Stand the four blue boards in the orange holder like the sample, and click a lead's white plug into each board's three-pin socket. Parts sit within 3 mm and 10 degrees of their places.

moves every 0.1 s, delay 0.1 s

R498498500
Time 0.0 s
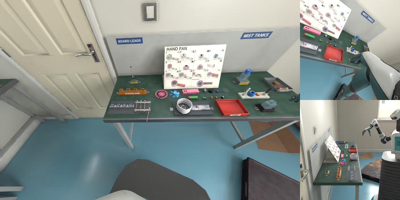C549 R621572299500600500537501593096t515488623i521606624m504606625r487607622l472604602e614588230 E522544

R498496500
R498491500e500493498
R499484499e499487497
R499477498501500499500e497480496
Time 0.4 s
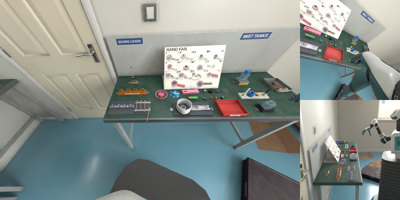C549 R621569299499600500537500593096t515488623i521606624m504606625r487607622l472604602e614586231 E522544

R498474498e497478497
R497465497502500499500e498472499
R497463497e500471498
R497463497502500499500e501470497
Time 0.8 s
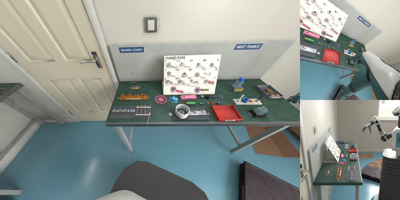C548 R622573301501600502537498593096t515488623i521606624m504606625r487607622l472604602e614594234 E522543

R497466497502500499500e500471495
R497468497e501473494
R497467497502500500500e501472494
R498471498e501474494
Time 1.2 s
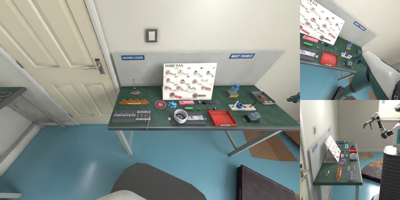C546 R622566300501600504537496593096t515488623i521606624m504606625r487607622l472604602e614588235 E522544

R498473498501500499500e501476494
R497472498501500499500e500475495
R497469498e501473495
R497470499501500500500e501473494
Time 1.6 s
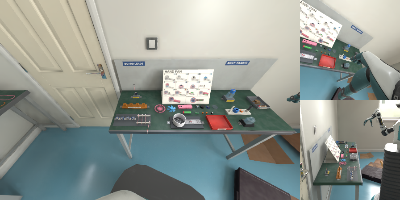C545 R627563301502600506538494592096t515488623i521606624m504606625r487607622l472604602e619585237 E522544

R497471499e501473494
R498471499501500499500e501473494
R498472499e501474494
R498476499e502476491
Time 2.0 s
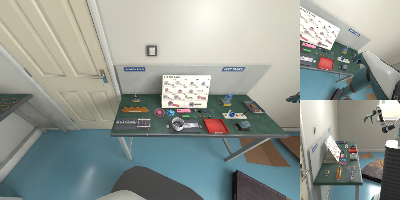C544 R624564302502600507537492593096t515488623i521606624m504606625r487607622l472604602e615589238 E522543

R498482500e502479487
R498488500e503485489
Re502494493
hold
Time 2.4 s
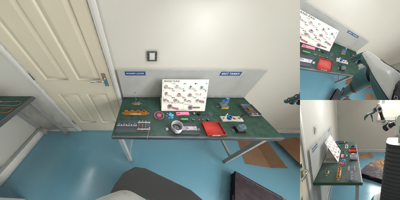C543 R622566303503600507538492592096t515488623i521606624m504606625r487607622l472604602e613589237 E522543

hold
hold
hold
hold
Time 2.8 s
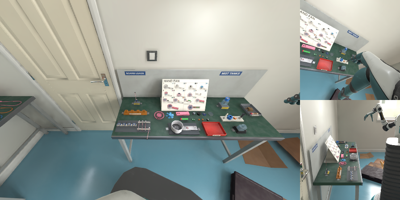C543 R622566303503600507538492592096t515488623i521606624m504606625r487607622l472604602e613589237 E522544

Ri499500500m500496500
Ri497500500m500476497r500484501l500495502
Ri496500500m501450480r500456492l502471507
Ri495500500m502446456r502438465l506442491
Rm502467457r503454448l507442463
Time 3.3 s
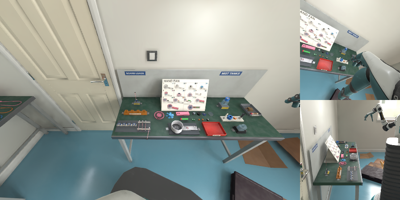C543 R622566303503600507538492592089t515488623i518605624m504578620r487586622l472594606e613589237 E522544

Rm501488475r502480458l505469455
Rr501497481l501494468
Rm500499495
Rr500500498l500500496
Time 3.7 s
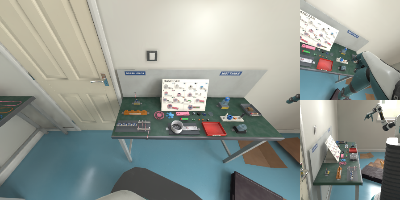C543 R622566303503600507538492592072t515488623i515605624m506544579r490540570l479539564e613589237 E522544

Rr500501497l500500498
Rr500501497
Rr500500498
Rr500500499 B500500503
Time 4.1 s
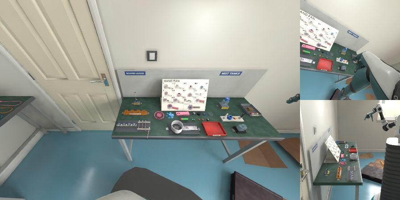C543 R622566303503600507538492592072t515488623i515605624m506544575r490540567l478539560e613589237 E522544

B500499509
B500499516
B500499522
B501498528
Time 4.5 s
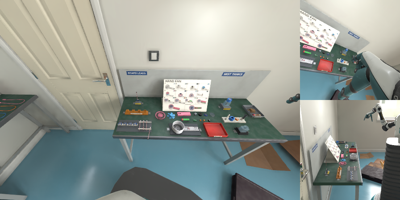C543 R621566305503600507537492593072t515488623i515605624m506544575r490540566l478539560e613589240 E522544

B501498535
B501498541
B501497546
B501496551
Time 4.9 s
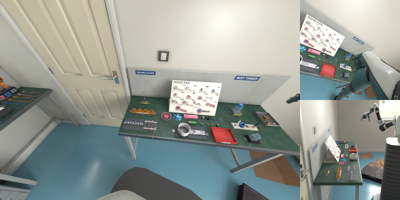C543 R621566305502600507537492593072t515488623i515605624m506544575r490540566l478539560e613589239 E522544

B501496558
B501496563
B501496567
B501496570
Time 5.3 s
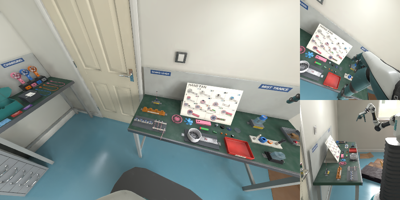C543 R619566309502600507533492594072t515488623i515605624m506544575r490540566l478539560e613589246 E522544

B501496574
B502495578
B502495580
B502495583
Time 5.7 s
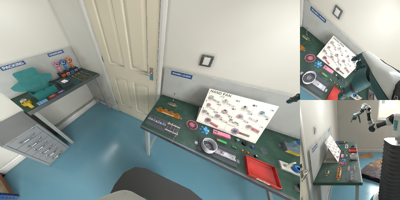C543 R622563303502600507535492593072t515488623i515605624m506544575r490540566l478539560e616585237 E522544

B501495585
B501494586
B501494587
B502495588
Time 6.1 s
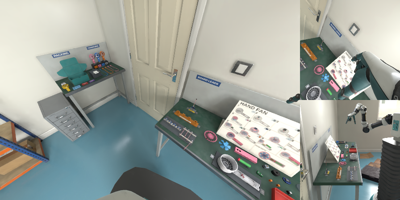C544 R622563305502600507535492593072t515488623i515605624m506544575r490540566l478539560e615586239 E522544

B502495588
B502495587
B502494586
B502495583
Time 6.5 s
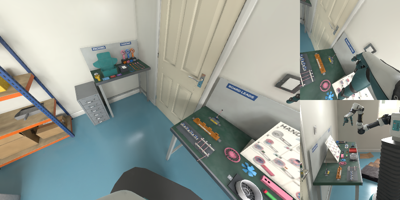C544 R618569307502600507534492594072t515488623i515605624m506544575r490540566l478539560e611591242 E522544

B501495582
B501495578
B501495576
B502496572
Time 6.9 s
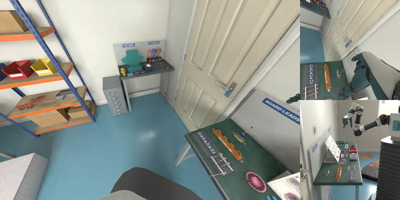C544 R622566304502600507535492594072t515488623i515605624m506544575r490540566l478539560e616588238 E522544

B501496569
B501496564
B501496560
B501496554
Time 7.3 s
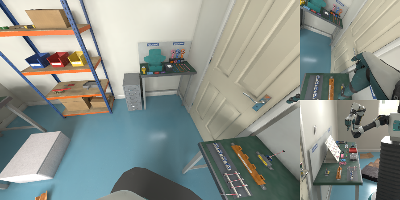C544 R619568310502600507533492594072t515488623i515605624m506544575r490540566l478539560e613591246 E522544

B501497549
B501498543
B501498538
B500498531
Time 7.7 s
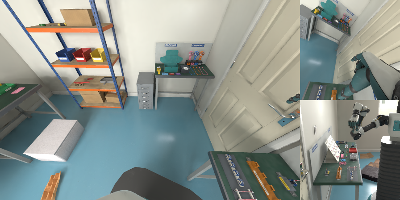C543 R625564305502600507535492593072t515488623i515605624m506544575r490540566l478539560e618587241 E522544

B500498525
B500499519
B500499512
B500500506
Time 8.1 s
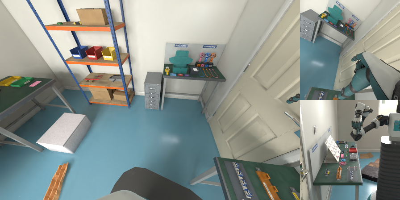C543 R627564302503600507538492592072t515488623i515605624m506544575r490540566l478539560e618586236 E522544

hold
hold
hold
hold
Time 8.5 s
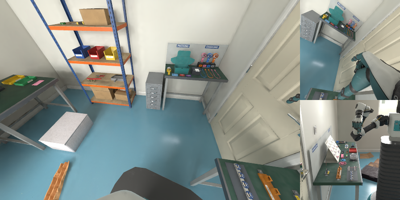C543 R627564301503600507538492592072t515488623i515605624m506544575r490540566l478539560e618587235 E522544

hold
hold
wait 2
E492501
E470504
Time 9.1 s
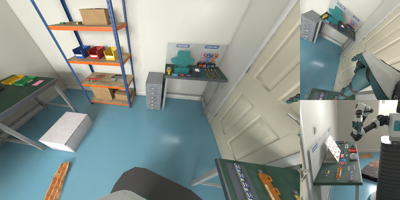C543 R627564301503600507538492592072t515488623i515605624m506544575r490540566l478539560e618587235 E521544

E439507
E405512
E376515
E357517
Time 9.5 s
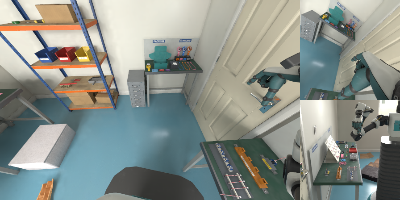C545 R607565324501600508518492598072t515488623i515605624m506544575r490540566l478539560e612588258 E506545

E348518
E352518
E368516
E393513
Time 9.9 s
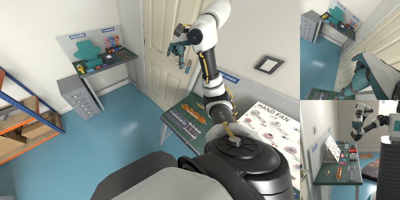C549 R533565369496600507458492590072t515488623i515605624m506544575r490540566l478539560e576587318 E470550

E428509
hold
hold
hold
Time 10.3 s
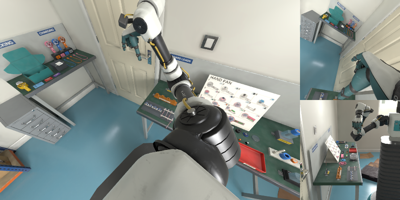C552 R480563372494600505427492568072t515488623i515605624m506544575r490540566l478539560e538586341 E453552

hold
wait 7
R499501499499502500500
R498504501498504501500
R498509503497506502500
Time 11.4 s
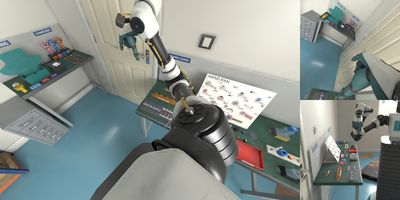C552 R477563372494600505426492567072t515488623i515605624m506544575r490540566l478539560e536586342 E452552

R498512504497508502500
R499516505496511503500
R499520506495513504500
R500524508495515504500
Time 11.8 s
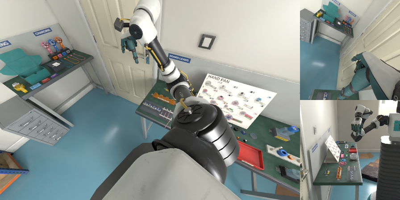C552 R477569374491600500434494575072t515488623i515605624m506544575r490540566l478539560e538589340 E452552

R501527509495517504500
R502530509494519504500
R504533510495521505500
R506536510496522505500
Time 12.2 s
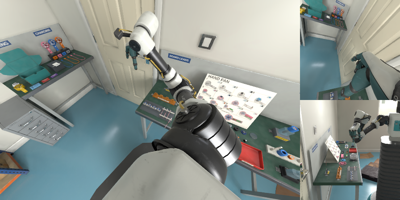C552 R477580378485599495454497588072t515488623i515605624m506544575r490540566l478539560e543594336 E452552

R509538509496523505500
R512539509497523505500
R514541508498524506500
R517542507499524506500
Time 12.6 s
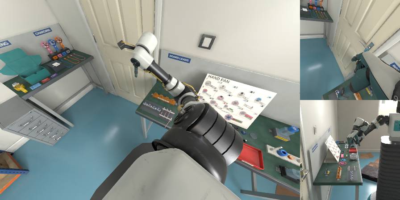C552 R480596382476597495484501599072t515488623i515605624m506544575r490540566l478539560e551601330 E452552

R520542505500523505500
R522541503502522505500
R523540501503521505500
R524539498504520506500
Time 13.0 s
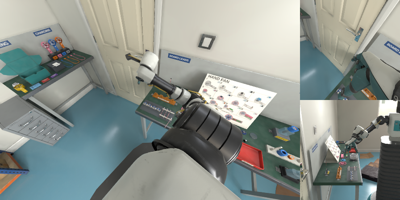C552 R489615385468594506520500598072t515488623i515605624m506544575r490540566l478539560e564606319 E452552

R526537496504519506500
R526534494505517505500
R526531491506515505500
R525530488506513506500
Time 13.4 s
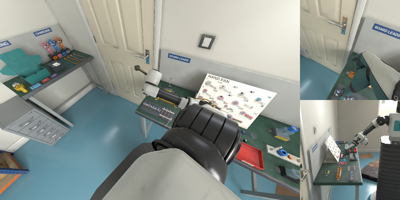C552 R499629385464591519542497591072t515488623i515605624m506544575r490540566l478539560e573606312 E452552

R525528486505511506500
R524525485505509505500
R523523483505507505500
R521521482504506505500
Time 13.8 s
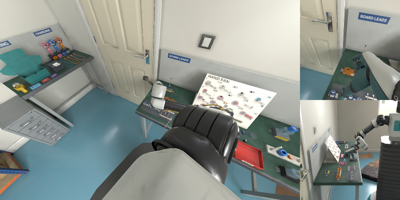C552 R509640381461586532556494583072t515488623i515605624m506544575r490540566l478539560e583604303 E452552

R519519481503504505500
R516516480502503505500
R515514480502502505500
R513513481501502505500
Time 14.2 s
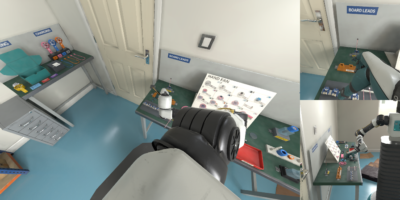C552 R518648374457582539561495579072t515488623i515605624m506544575r490540566l478539560e591599296 E452552

R512512482501501504500
R510510483500501504500
R508508485500500503500
R506506487500500502500
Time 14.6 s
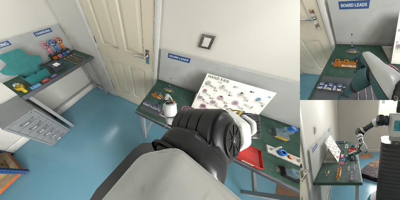C552 R523653366453578541563497577072t515488623i515605624m506544575r490540566l478539560e597594291 E452552

R505505490499500502500
R503503492
R501502495
hold
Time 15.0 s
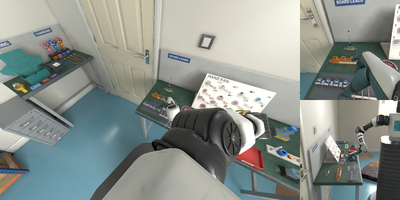C552 R526655362450577541563500577072t515488623i515605624m506544575r490540566l478539560e599590290 E452552

hold
hold
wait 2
R497498500
hold
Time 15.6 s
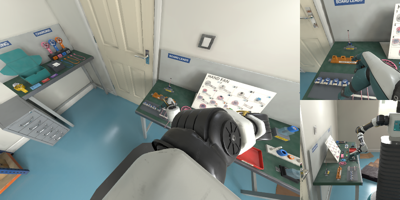C552 R526656362450577541563500577072t515488623i515605624m506544575r490540566l478539560e599591289 E452552

R497498500
hold
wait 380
R492501504498499497500t500505502i500490502
R485504509496497494500t500512502i500483502
